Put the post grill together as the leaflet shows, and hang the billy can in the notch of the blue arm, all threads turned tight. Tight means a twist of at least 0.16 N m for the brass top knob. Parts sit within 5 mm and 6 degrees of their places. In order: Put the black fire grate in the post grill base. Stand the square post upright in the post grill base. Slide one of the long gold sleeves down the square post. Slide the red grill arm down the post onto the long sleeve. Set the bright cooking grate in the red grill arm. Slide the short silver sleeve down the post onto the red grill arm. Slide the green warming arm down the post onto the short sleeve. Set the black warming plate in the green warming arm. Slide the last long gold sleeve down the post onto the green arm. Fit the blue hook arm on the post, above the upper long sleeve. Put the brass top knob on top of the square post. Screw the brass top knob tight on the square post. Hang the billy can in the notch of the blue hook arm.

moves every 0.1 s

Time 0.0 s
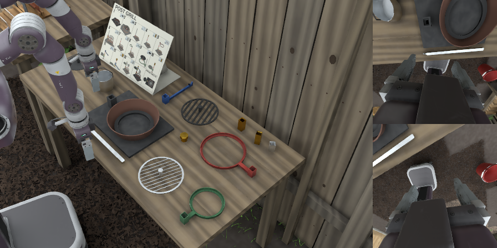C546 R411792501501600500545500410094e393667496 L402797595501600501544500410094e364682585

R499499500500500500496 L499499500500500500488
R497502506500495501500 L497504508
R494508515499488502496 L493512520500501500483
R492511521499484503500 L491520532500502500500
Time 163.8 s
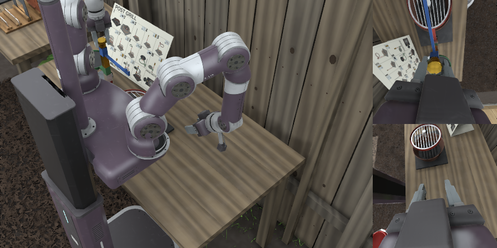C546 R506786523451568554575500567050e530678489 L413762614502600498406501465037e409651572

L499501500500509499500
L500501499501509500500
L500501499501508500500
L499501499500508499500
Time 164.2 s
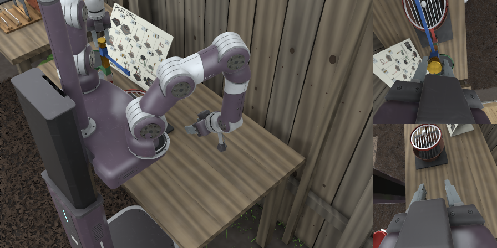C546 R506786523451568554575500567050e530678489 L413762614502600499403501477037e409651572

L499501500500509499500
L500500500500509499500
L500499500500508499500
L501500499500508499500
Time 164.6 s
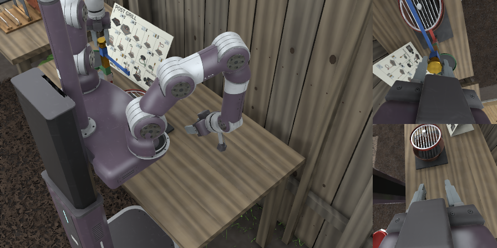C546 R506786523451568554575500567050e530678489 L413762614501600498401501489037e409651572

hold
L500501499
L500501499
hold
L500501499500500500513
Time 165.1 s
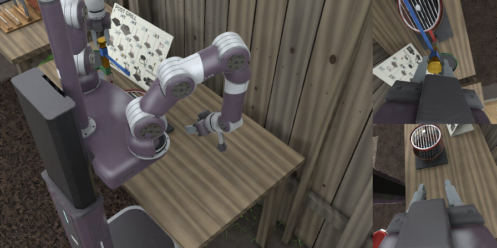C546 R506786523451568554575500567050e530678489 L413762614501600498400501491037e410651572

hold
hold
hold
hold
hold
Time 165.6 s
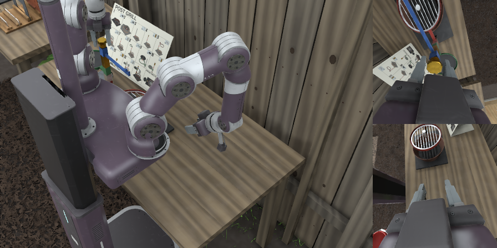C546 R506786523451568554575500567050e530678489 L413762614501600498400501491050e410651572

L500500500500497500500
L499499500500478500500
L499499499500458500500
L499499499500450500500
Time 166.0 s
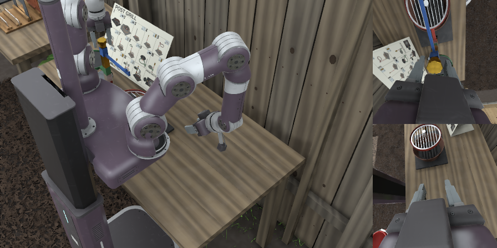C546 R506786523451568554575500567050e530678489 L413762614502600498408501460050e409651572

L499499499500449500500
L500499500500448501500
L500499500500447501500
L499499499500448501500
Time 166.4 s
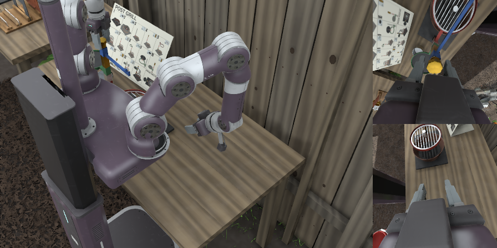C546 R506786523451568554575500567050e530678489 L414762615502600500454501411050e409651571

L499500499500448500500
L499500499500448500500
L499499499500448500500
L499499499500448501500
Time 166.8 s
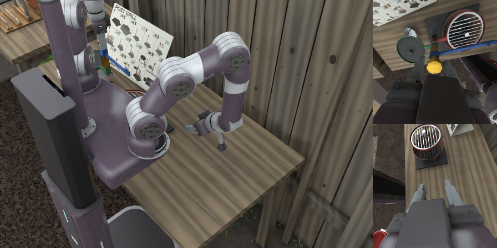C546 R506786523451568554575500567050e530678489 L413762615502600502530502405050e409650570

L499499499499447501500
L499499499499448500500
L499499499500448500500
L499499499500448500500
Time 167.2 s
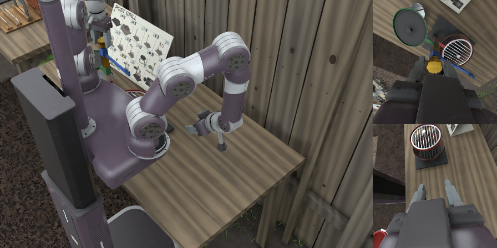C546 R506786523451568554575500567050e530678489 L413762615499600502593501464050e410651570

L499499499500448500500
L499499499500447501500
L499499499500448501500
L499500499500448500500
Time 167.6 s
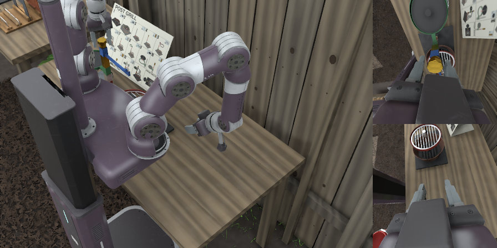C546 R506786523451568554575500567050e530678489 L413762614497600501591502540050e410651571

L499500499500448500500
L499499499500448500500
L500499499500448500500
L500499499500448501500
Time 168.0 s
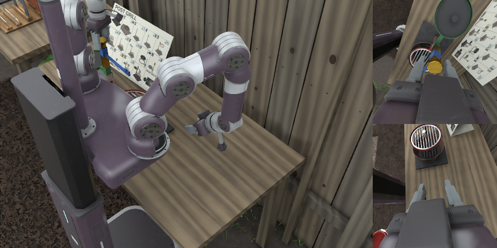C546 R506786523451568554575500567050e530678489 L413762614498600499536501593050e410651571

L500499499500448501500
L500499499500448500500
L499499499500447500500
L499499499500448500500
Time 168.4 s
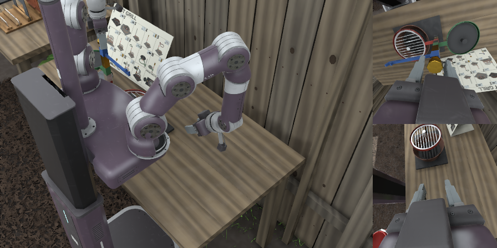C546 R506786523451568554575500567050e530678489 L413762614499600498459502591050e410651572

L499499499500452500500
L500499499500470500500
L500500499500489501500
hold
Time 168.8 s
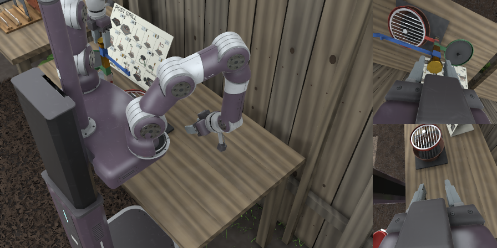C546 R506786523451568554575500567050e530678489 L413762614500600497422501563050e410651572

L499499499500501500460
L499499499500501499460
L499499499500500500460
L499499499500500500490
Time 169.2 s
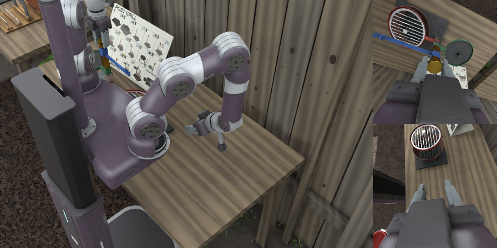C546 R506786523451568554575500567050e530678489 L413762614500600497422501563037e410651572

L499499499500504500490
L499499499500522500490
L499499499500541499500
L499499499501549499500
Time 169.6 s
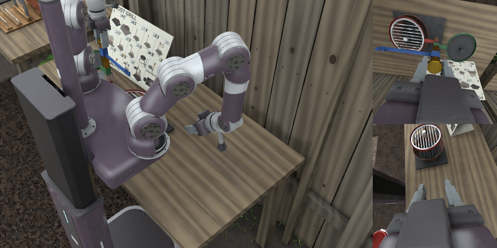C546 R506786523451568554575500567050e530678489 L413762614499600497438501579037e410651572

L499499499501551499500
L499499499500551499500
L499499500500552499500
L499499500501552499500
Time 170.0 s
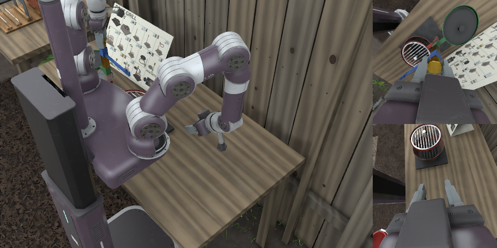C546 R506786523451568554575500567050e530678489 L413762614498600498520502598037e410651571

L499499499501551499500
L499499499501551499500
L500499500501552499500
L500499500501552499500
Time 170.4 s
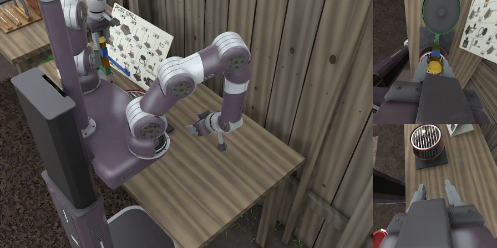C546 R506786523451568554575500567050e530678489 L413762614497600500583503555037e410651571

L500499500501551498500
L500499500500551498500
L500499499500552498500
L500499499500551498500
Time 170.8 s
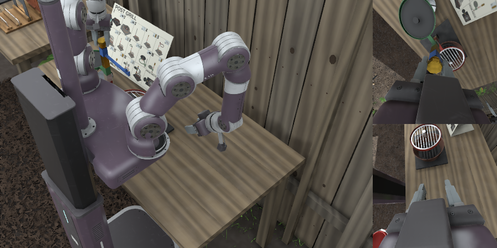C546 R506786523451568554575500567050e530678489 L413762615498600502598502481037e410651570

L500499499500551498500
L500499499500552499500
L500499499500552499500
L500499499499552499500
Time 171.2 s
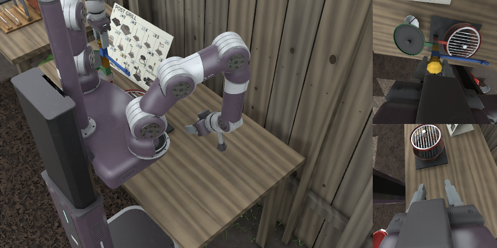C546 R506786523451568554575500567050e530678489 L413762615500600503557502418037e410651570

L500499499499551499500
L500499498500551499500
L499499498500552499500
L499499499500552499500
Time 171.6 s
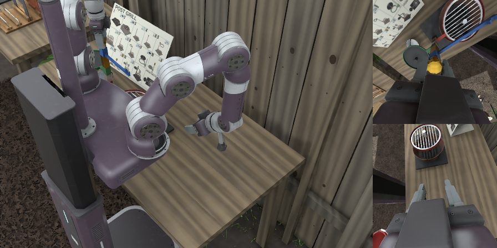C546 R506786523451568554575500567050e530678489 L414762615502600502493502400037e409651570

L499499499500552500500
L499499499500552500500
L499499499501552499500
L500499499501552499500
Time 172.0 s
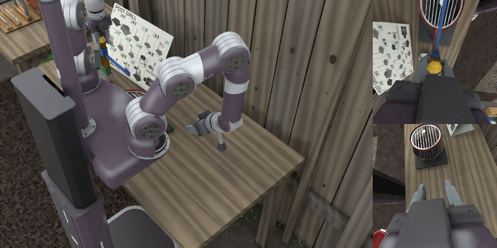C546 R506786523451568554575500567050e530678489 L413762614502600499425501434037e409652571

L500499499501548499500
L500499499501530499500
hold
hold
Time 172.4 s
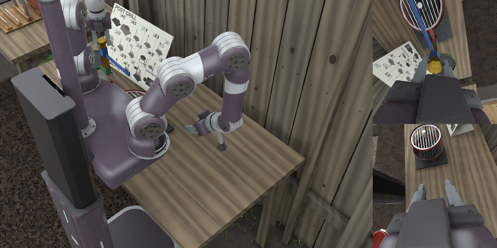C546 R506786523451568554575500567050e530678489 L413762614500600498401500484037e410652571

hold
L500499500500500498513
hold
hold
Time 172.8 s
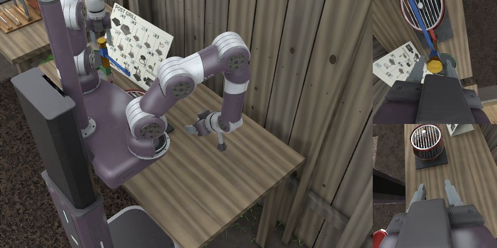C546 R506786523451568554575500567050e530678489 L413762614501600498401501484050e409652571

hold
L499500499500488500500
L499500499500468500500
L499499499500454500500
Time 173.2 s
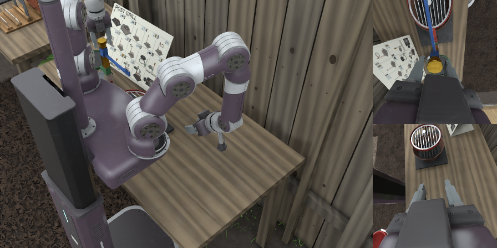C546 R506786523451568554575500567050e530678489 L413762615502600499411502454050e409652571

L499499499500449501500
L500499499499449501500
L500499499499449500500
L499499500500449500500
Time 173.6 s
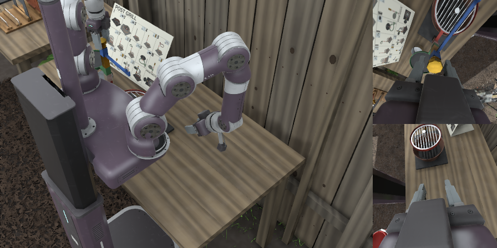C546 R506786523451568554575500567050e530678489 L414762615503600500468501405050e409652570

L499500500500449501500
L499500499500448501500
L499499499500448500500e501498501
L499499499500449500500
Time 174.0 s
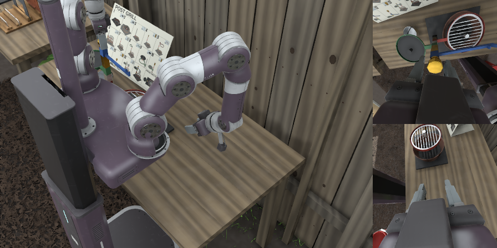C546 R506786523451568554575500567050e530678489 L413762615501600502535502406050e409651570

L499500499500449500500
L499500499499449500500
L499499499499449500500
L499499499500448501500
